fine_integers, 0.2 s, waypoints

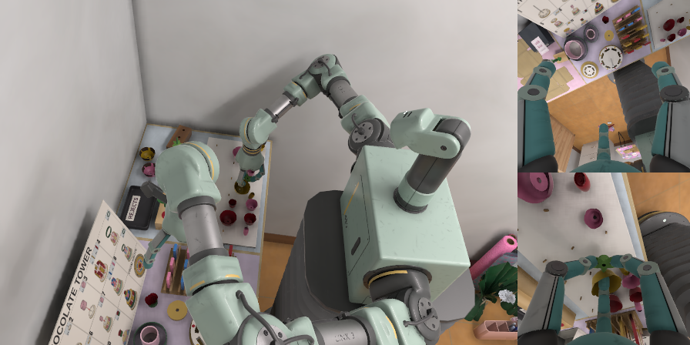R 325 -424 73, 1 1 -100, -54 84 0, 26, tips 0 -19 146, 17 10 146, -20 12 146. L 446 99 520, 0 0 -100, 0 -100 0, 142, tips 0 82 147, 71 -41 147, -71 -41 147. Base. Camera 381 515 1291, -6 -62 -78, -99 -4 11
32522,-42352,7278,-8737,30050,63,2565,0,-1911,14573,1685,1006,14636,-2030,1230,14562,44556,9905,51972,-31409,-43,35,14210,0,8200,14657,7110,-4104,14653,-7108,-4104,14653,0,0,0

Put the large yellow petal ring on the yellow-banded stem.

36397,-39837,10556,-7737,30142,501,2172,0,-1807,14576,1590,710,14537,-1868,1106,14526,44609,9910,51975,-31419,-44,29,14210,0,8201,14656,7110,-4104,14652,-7108,-4105,14653,-4,14,-3
